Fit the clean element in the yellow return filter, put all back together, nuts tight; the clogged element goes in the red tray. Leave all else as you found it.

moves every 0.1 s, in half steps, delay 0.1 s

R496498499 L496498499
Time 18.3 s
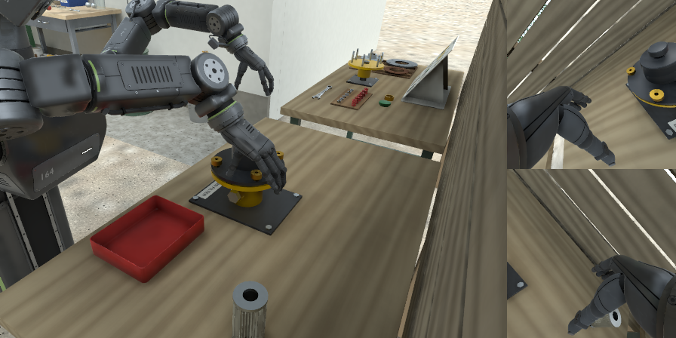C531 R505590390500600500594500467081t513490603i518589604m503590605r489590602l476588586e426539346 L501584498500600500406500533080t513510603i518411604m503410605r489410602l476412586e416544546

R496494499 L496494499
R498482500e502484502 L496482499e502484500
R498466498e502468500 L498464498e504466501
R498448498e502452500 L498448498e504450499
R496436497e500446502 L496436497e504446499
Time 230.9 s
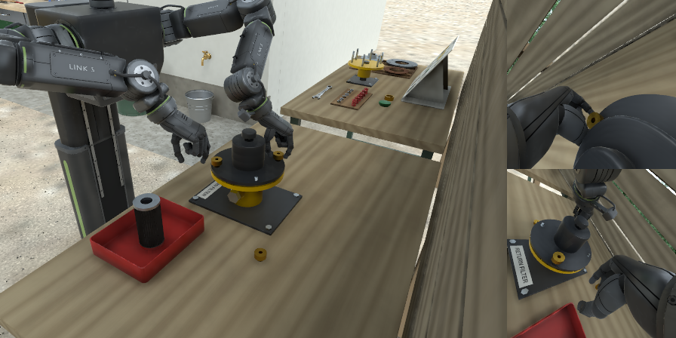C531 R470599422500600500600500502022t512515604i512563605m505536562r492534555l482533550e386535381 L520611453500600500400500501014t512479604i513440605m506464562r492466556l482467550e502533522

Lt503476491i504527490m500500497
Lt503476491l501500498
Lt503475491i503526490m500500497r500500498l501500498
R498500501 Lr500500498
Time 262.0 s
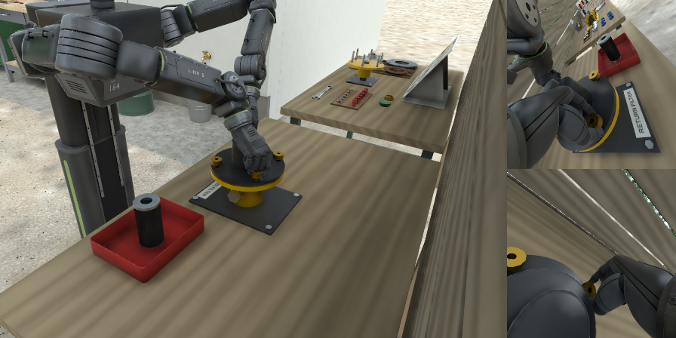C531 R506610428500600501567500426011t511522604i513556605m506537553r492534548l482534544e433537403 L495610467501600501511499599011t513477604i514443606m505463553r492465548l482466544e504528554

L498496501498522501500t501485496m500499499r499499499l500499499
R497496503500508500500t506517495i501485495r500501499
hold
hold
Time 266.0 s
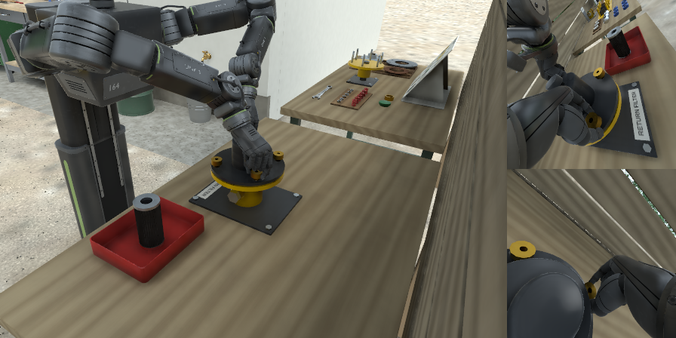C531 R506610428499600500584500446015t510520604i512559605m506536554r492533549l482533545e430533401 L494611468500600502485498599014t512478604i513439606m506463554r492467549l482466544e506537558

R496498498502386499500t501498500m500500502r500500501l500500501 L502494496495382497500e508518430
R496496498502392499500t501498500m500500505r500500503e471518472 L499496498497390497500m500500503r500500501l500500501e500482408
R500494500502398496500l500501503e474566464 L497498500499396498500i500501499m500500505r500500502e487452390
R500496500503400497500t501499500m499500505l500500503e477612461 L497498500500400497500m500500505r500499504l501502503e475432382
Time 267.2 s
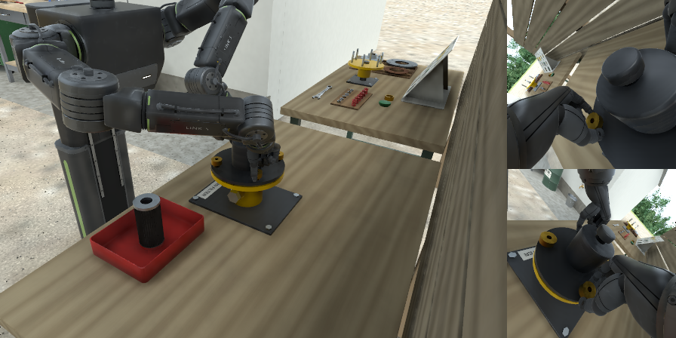C531 R506610428500600501526500597014t513521604i512559605m505536562r492534555l482533550e430557397 L495611467500600500411500455013t512479604i513442605m506464562r492466556l482467550e489517510

R495496504499630498500t501513496i502484496m500500497r500500497l500500498 L495498504500630500500t501485496i502514496m500500497l501500498e563522607
R498496504500624497500t501514496i502482495 L498498504500624500500t501485495i503516495r500500497e564532614
R498498504503614497500i502482495m500500497l501500498e491410505 L500498503499614498500t500485496i503518495m500500497l501500498e558542619
R495498504503610497500t501514496m500500497r499500498l501500498e502448509 L497498503499612498500m500500497r500500498l500500498e556562629
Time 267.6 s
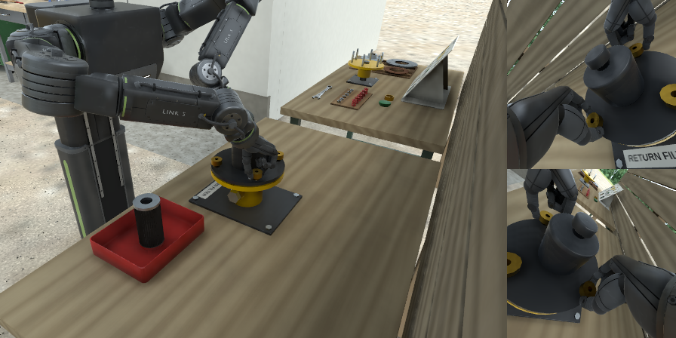C531 R506611428498600498583502556011t513523604i513557605m505537560r492534553l482533548e421546391 L495610467500600501403500523011t513477604i513442605m506464560r492466554l483467548e496517524

R495498504503614497500i502484495r499500498 L497498503498616501500r500500498l500500498e550580641
R498496501500624497500t502514496m500500497r500500498l500500498 L500498503498624501500m500500497r500500498l500500498e535578636
R498496501499632496500 L498500504498632501500e517554609
R498496501499628496500t503514496m500500498r500500498l500500498 L498498504497628500500t502485495m500500497r500500498l500499498
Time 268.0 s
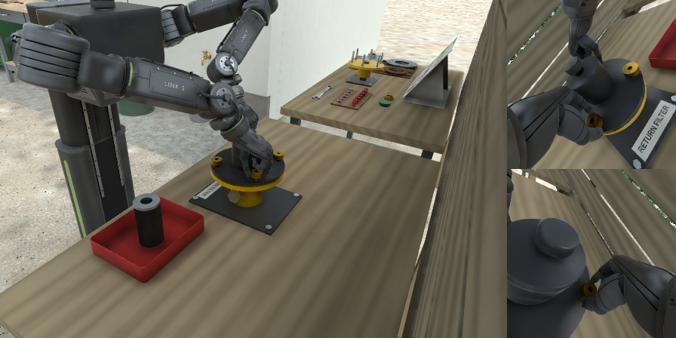C531 R506611428498600500600502493011t512524604i512557605m505537556r492534551l483533546e422539393 L495610467499600501439499579010t512476604i513443605m506464556r492466551l482467546e504528546

R498496501497610497500e561496553 L498498501496608501500e488468510
R498496501499590498500m500501498r500501498l500501499e558482558 L502496499494586500500t504487496i502517495m500499498r500500498e495484497
R498496501497578500500e555468564 L502496496494572500500e510540515
R498496501497562500500e545470559 L500496497496560501500
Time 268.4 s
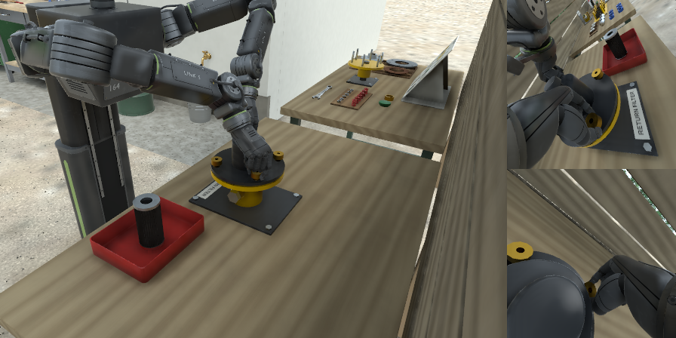C531 R506610428500600501574501432011t512523604i512556605m505537554r492534549l482533544e431538401 L495611467500600501502499600010t511476604i513442605m506463553r492467549l482466544e503527553

R498496501498540501500 Lt502485495r499499499l500499499
Rt503516495r499501499l500501499 L498498501498520501500
hold
hold
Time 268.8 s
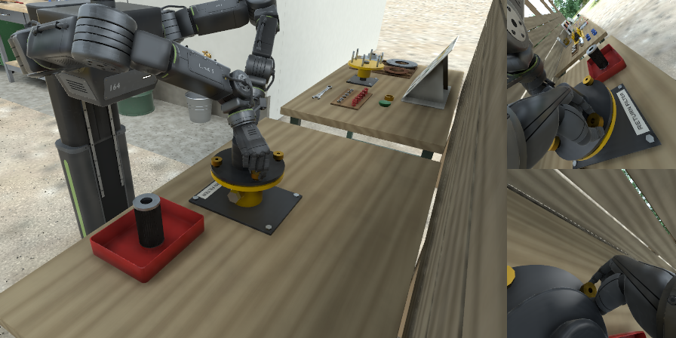C531 R506610428500600500553500415012t511523604i512556605m505537553r492535548l482534544e437534408 L495610467499600500527500596011t514477604i513443605m506463553r492466548l482466543e506535556

Lt500484495r500499499
hold
hold
R498496501500474500500t502509498i501491498 L497498500500472497500t500491498i501509498e494470490
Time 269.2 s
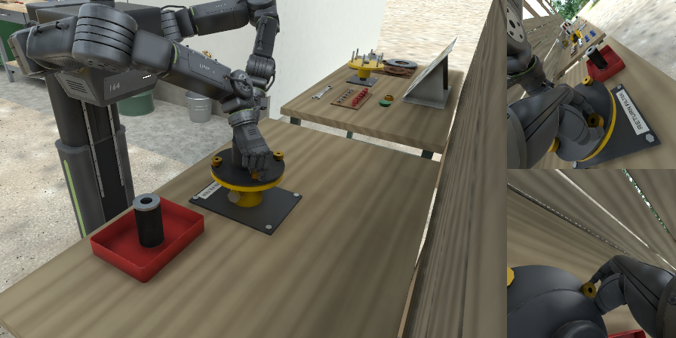C531 R506610428500600500552500415012t512523604i512556605m505537553r491536547l482535543e437534408 L495610467499600500529500596011t514477604i513443605m506463553r491465547l482465543e506536556

R498496501500448500500t500501500i500499500 L496498501502446499500t500499500i500501500e490454485
R497496500499428498500t500499500i500501500 L496496501500428500500t501501500i500499500
R497496500500410500500t499499500i500501500e452494454 L494498502500412500500t501502500i500499500
R497498500500390500500t499498500i500502500 L497498500500390500500t501503500i500498500
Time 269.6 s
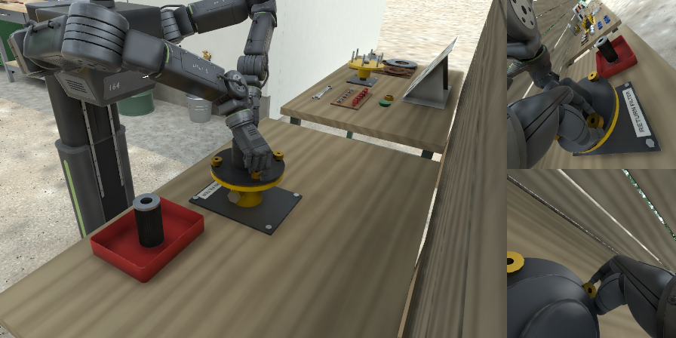C531 R506610428500600500570500429014t512521605i512557605m505537553r491536547l482535543e434533404 L495610467500600501506499600013t513478604i514441606m506463553r491465547l482465543e504530555

R496500501500378500500t499498500i500502500 L500496497496376498500t500503500i500498500e514544470
R496500501502378499500t499498500i500503500e448518452 L503494495495376497500
R496500498502384499500i500502500m500500501r500500501l500500501 L502494496495382497500i500501499
R499498498502392499500t500498500m500499505r500499504l500499503e473544468 L499496498497390497500t500502500m500500502r500500501l500500501e495486402
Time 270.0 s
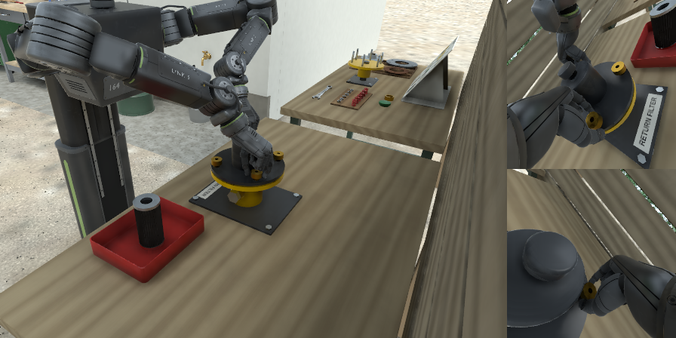C531 R506610428499600499599501488018t512519605i512560605m505537553r491536547l482535543e424534396 L495610467499600501443499582017t514480604i514438606m506463553r491465547l482465543e506536551

R502498499503396497500t501499500m500499506r500499503e480584470 L497498500499396498500t499502500i499500500m500500505r500501503l500501503e480454388
R500496500503396497500m500499506r500499505l501499504e490616477 L497500500502396499500r500502504e463430374
R497498500503384497500m500500504l501499503 L497500500502384499500m500500505r500501505l500501504e442420362
R496500498503370497500t500504500i500496500m500500503r500499504l501499504 L498500501503370500500t500497500i500503500m499501506r500500506l501501505e421418357
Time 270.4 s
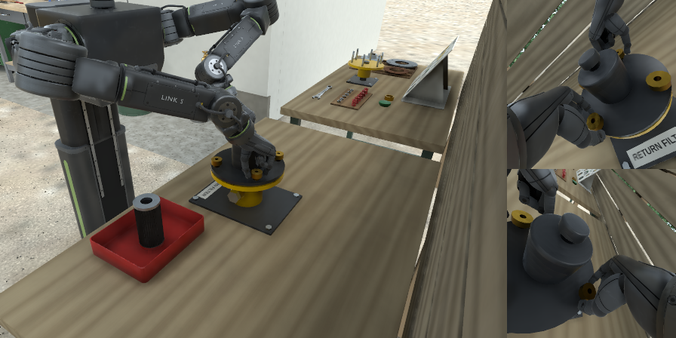C531 R506610428498600499587502548019t512517605i512561605m505536559r491534551l482534546e420545391 L495610467500600499405500532019t513482604i513438605m506463557r492466550l482466545e504531534

R497500503504360499500t500506500i500494500 L498498504503362497500t500496500i500505500e407424361
R497498505504378499500r500500502 L500496503502378499500t500496500i500505500r500500502e408438384
R497498508503458497500t500502499i501496499e527510522 L498494501502458499500t500496500i500503500
R497498505499546498500t501505498i502491497m500501499r500500499l500500499e468482475 L498494501500546500500t500498500i500504499m500499500
